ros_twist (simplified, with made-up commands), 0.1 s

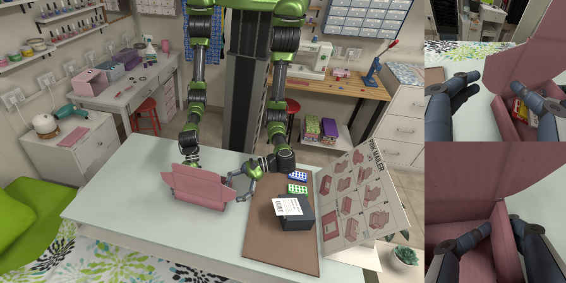R 741 8 332, 69 -20 -69, 3 -95 31, 2, tips 0 -12 141, 12 8 148, -12 7 145. L 720 250 438, 83 -35 -43, -29 -94 20, 46, tips 0 32 145, 12 -31 147, -12 -31 147. Base. Camera 1283 421 1156, -70 -33 -63, -43 90 2

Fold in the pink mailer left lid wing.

right_twist: {linear: {x: -0.002, y: 0.007, z: 0.003}, angular: {x: -0.42, y: 0.01, z: -0.16}}
right_gripper: {position: 0.000}
right_thumb: {thumb_x: 0.000, thumb_y: 0.000, thumb_z: 0.000}
right_index: {index_x: 0.000, index_y: 0.000, index_z: 0.000}
right_middle: {middle_x: 0.000, middle_y: 0.000, middle_z: 0.000}
left_twist: {linear: {x: 0.067, y: 0.035, z: 0.012}, angular: {x: 0.10, y: -0.81, z: -0.84}}
left_gripper: {position: 0.050}
left_thumb: {thumb_x: 0.000, thumb_y: 0.000, thumb_z: 0.000}
left_index: {index_x: 0.000, index_y: 0.000, index_z: 0.000}
left_middle: {middle_x: 0.000, middle_y: 0.000, middle_z: 0.000}
cmd_vel: {linear: {x: 0.000, y: 0.000}, angular: {z: 0.00}}
